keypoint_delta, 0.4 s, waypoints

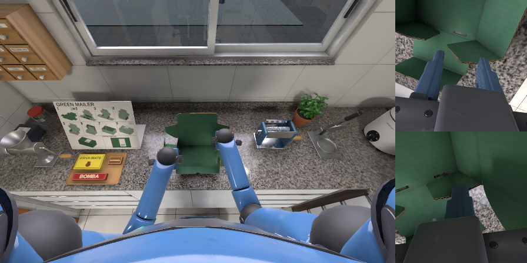R 117 762 449, 0 91 41, -1 -41 91, 0. L -114 738 328, 0 94 34, 1 34 -94, 46. Base. Head -1 56. Camera 850, 0 82 57, 100 0 0

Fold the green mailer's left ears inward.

R500510504501503493501500502 L500510514500499498499500498 B500500500
